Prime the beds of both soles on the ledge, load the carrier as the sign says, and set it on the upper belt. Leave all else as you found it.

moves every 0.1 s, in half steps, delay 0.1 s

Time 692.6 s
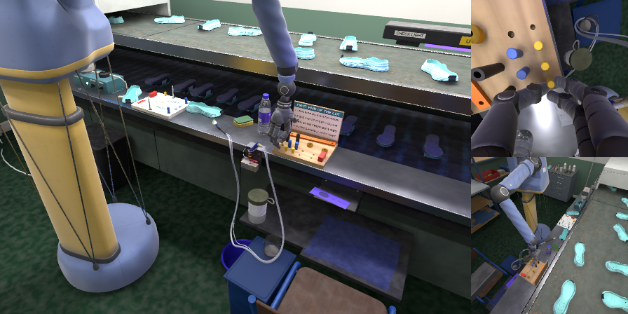C534 R556691569496600494420493440000t500488676i515516678m485505676e513516527

R473418508
R435426519e484476455
R400446533e484486462
R380470542e491494479
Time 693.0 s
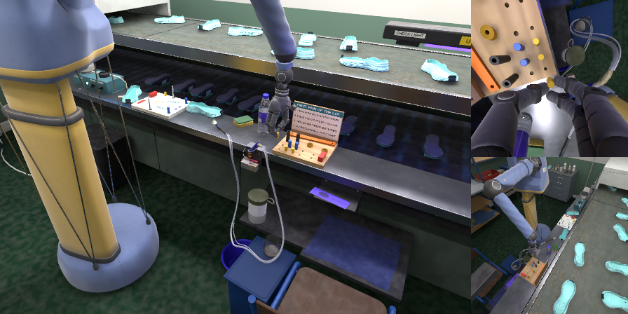C534 R550676571496600494420494440000t500488676i515516678m485504676e509509517

R374488548e500504500
R379494555499502502500e507510517
R383494564e513514527
R384494567e517522536
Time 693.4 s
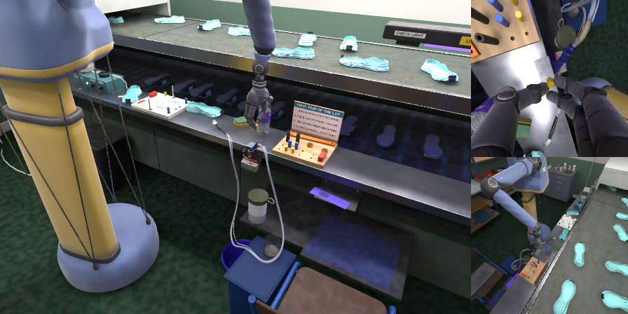C534 R525672581497600494420494441000t500488676i515516678m485504676e508508514

R388494572
R388496572
R391496575
R398494583
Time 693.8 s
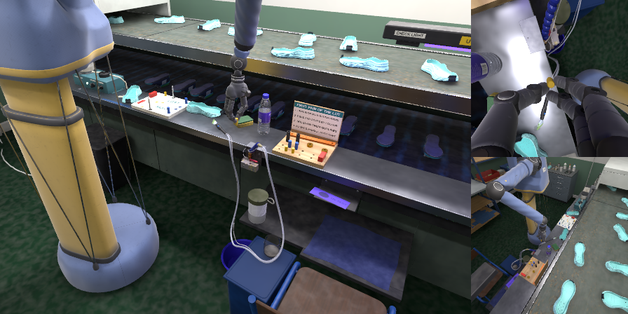C534 R502672596496600494420494441000t500488676i515516678m485504676e511512522

R406496590
R410496595
R418496601
R422494606e515544615
